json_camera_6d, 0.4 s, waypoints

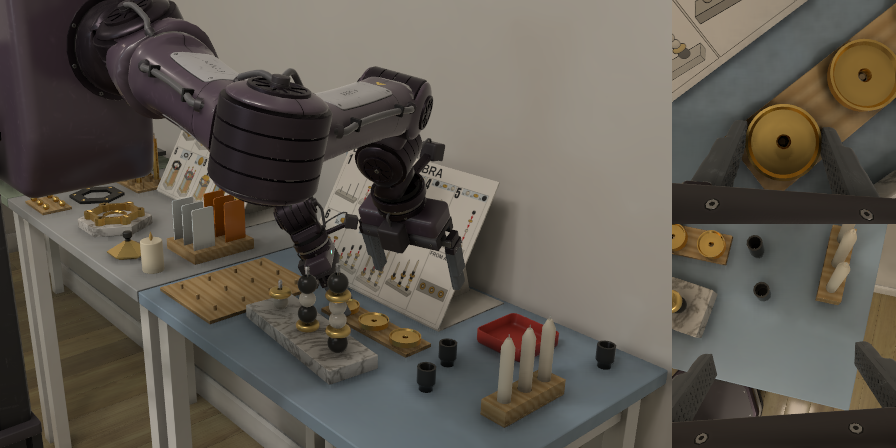R 112 63 1116, 23 72 65, 84 19 -51, 110. L 17 154 1587, 45 85 28, -7 34 -94, 57. Base. Camera 709, 0 -94 -34
{"right": {"position": [0.112, 0.063, 1.116], "rotation": [0.494, -0.663, 0.562, 0.837, 0.189, -0.513], "gripper": 0.110}, "left": {"position": [0.017, 0.154, 1.587], "rotation": [0.891, -0.404, -0.209, -0.065, 0.341, -0.938], "gripper": 0.057}, "base": [0.000, 0.000, 0.000]}

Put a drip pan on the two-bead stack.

{"right": {"position": [0.112, 0.062, 1.116], "rotation": [0.494, -0.663, 0.563, 0.837, 0.189, -0.513], "gripper": 0.110}, "left": {"position": [0.017, 0.131, 1.579], "rotation": [0.890, -0.409, -0.200, -0.055, 0.339, -0.939], "gripper": 0.049}, "base": [0.000, 0.000, 0.000]}
